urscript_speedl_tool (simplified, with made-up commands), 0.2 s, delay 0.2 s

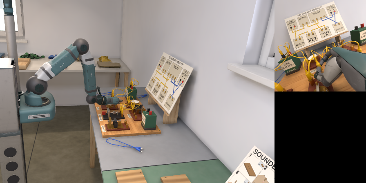R -99 677 1681, 26 44 86, 96 -8 -25, 1, tips 19 35 107, 18 57 108, 7 45 63. Base. Camera 755, 2 33 94, 100 -7 0

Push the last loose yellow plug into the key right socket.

speedl(in_tool([-0.004, -0.001, 0.006, 0.00, 0.00, 0.00]), a=5)
rq_move(255)
set_thumb([0.000, 0.000, 0.000])
set_index([0.000, 0.000, 0.000])
set_middle([0.000, 0.000, 0.000])
set_base([0.000, 0.000, 0.00])
